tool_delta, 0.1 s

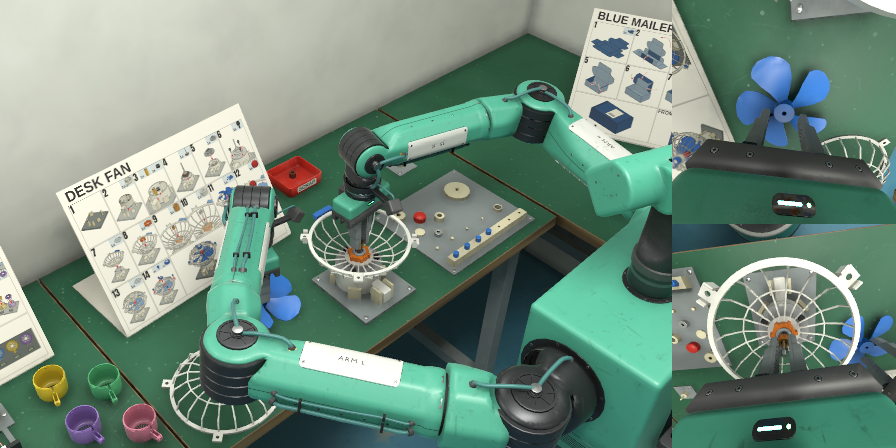R 60 1051 1168, 0 100 0, -69 0 -73, 14. L -133 1121 1101, 0 100 1, 46 1 -89, 42. Base. Camera 1168, 1 65 76, 100 -1 0

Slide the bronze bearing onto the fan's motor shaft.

R499500501500500519486 B500500500
